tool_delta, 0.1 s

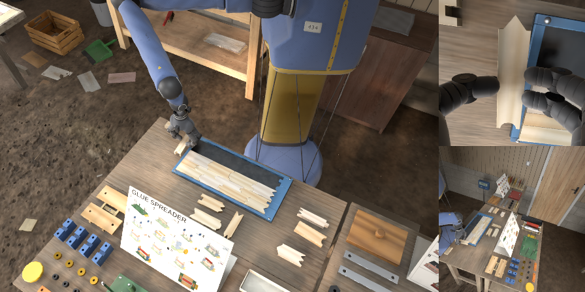R -171 1270 942, 0 100 0, 91 0 -42, 25, tips 0 -25 159, 15 23 160, -15 23 160. Base. Camera 1326, -1 81 58, 100 1 0

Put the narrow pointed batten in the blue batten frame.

R496552491500500477486t500507497i500495498m500494498 B500500500
